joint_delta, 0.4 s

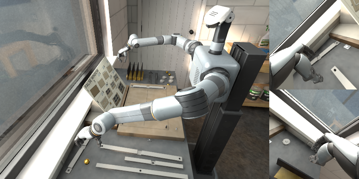R joints 47 82 -46 92 74 -53 26, 662 -435 128, 0 1 -100, 100 -1 0, 19, tips 17 29 124, 25 64 125, 6 64 124, -13 40 67. L joints 90 79 -114 89 96 -22 17, 670 397 52, 2 0 -100, -98 21 -2, 76, tips 17 0 123, 28 -93 125, 6 -93 125, -17 -93 121. Torso joints 671. Base. Camera 379 858 718, 11 -81 -57, -99 -13 -1

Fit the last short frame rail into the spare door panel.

R501499500499501499499499t500500500i500499499m500500500r500500500 L455460508448509529492501t500500500i500500500m500500500r500501500 B500500500
